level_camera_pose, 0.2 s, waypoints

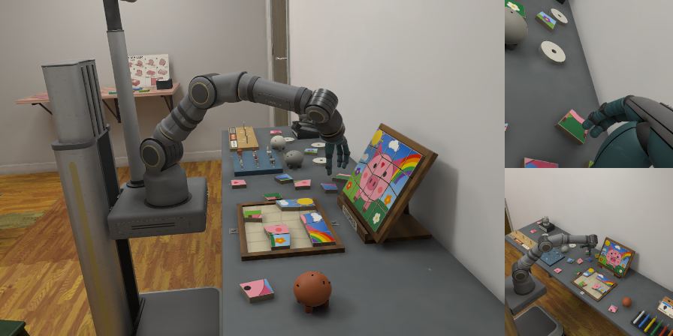R 210 362 995, -1 100 0, 64 1 77, 55, tips 13 5 104, 20 73 106, 5 73 105. Base. Camera 420, -2 33 94, 100 5 0
R552590499499600500564501577055t500500500i500500500m500500500 B500500500

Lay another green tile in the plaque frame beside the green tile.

R559592510499600500555501583056m500499500
